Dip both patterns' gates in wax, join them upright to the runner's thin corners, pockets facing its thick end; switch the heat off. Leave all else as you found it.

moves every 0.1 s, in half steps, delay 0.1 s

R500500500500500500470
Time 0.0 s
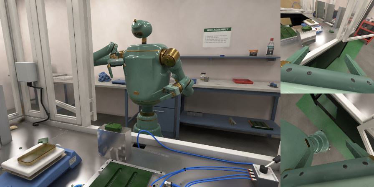C512 R463535552525593474421504438110e390513598 L523559488410534472471503596110e593566568

R495498492
R489496479
R477494460
R463492442
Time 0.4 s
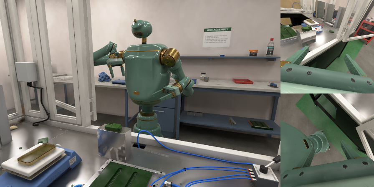C512 R460535547525593475421504438080e390512598 L523559488410534472471503596110e593566568

R441496443503500499500
R422500455504500498500
R413506481502502492500
R412510514504504486500
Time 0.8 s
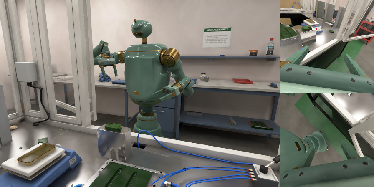C512 R445535538528593477421508439080e388511604 L523559488410534472471503596110e593566568

R419508544503504480500
R431506563500504477500
R445502574497506475500e498524621
R455496580495508471500
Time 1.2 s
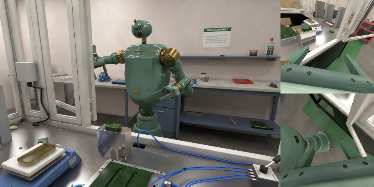C512 R429536550543587475422522441080e386515628 L523559488410534472471503596110e593566568

R464492581492510471500
R470488580489512472500
R475484579486514473500
R479482576485516474500
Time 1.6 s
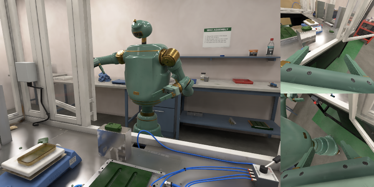C512 R421534567557573463423533446080e392511658 L523559488410534472471503596110e593566568

R482480576483518478500
R483478574482522480500
R481478573482524484500
R479476572482526487500
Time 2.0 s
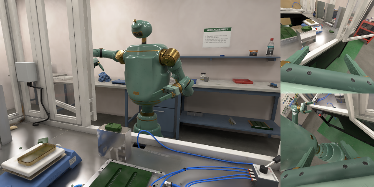C512 R416529583559559444419537454080e410485681 L523559488410534472471503596110e593566568

R481478568482528491500
R486482564484528495500
R496488549489520498500
R507496528494512499500
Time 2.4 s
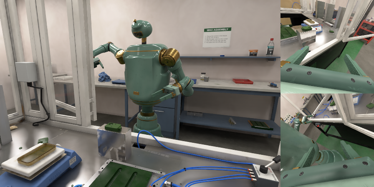C512 R413526597548549428413536466080e429474691 L523559488410534472471503596110e593566568

R508500510497506498500
R503500502
R502500501500500500500
hold
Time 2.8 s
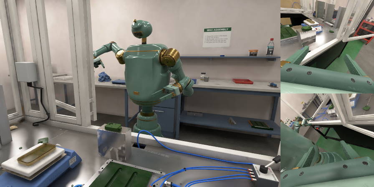C512 R414526599546548425412536469080e432474693 L523559488410534472471503596110e593566568

hold
B500501502
B499503507
B498505514
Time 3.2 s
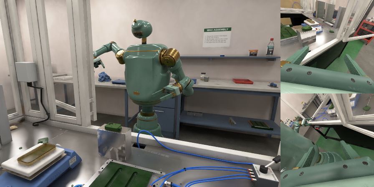C512 R414526597547548426412536468080e432474692 L524559488411534471470503595110e594566568

B496507522
B495510529
B494513535
B493515542
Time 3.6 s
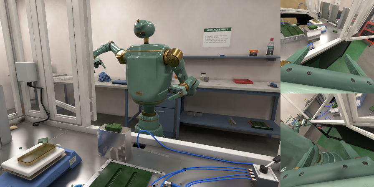C512 R419526588553548430415536460080e429474683 L538559487413534463462503592110e601566574

B492517549
B491520554
B490522559
B489523565
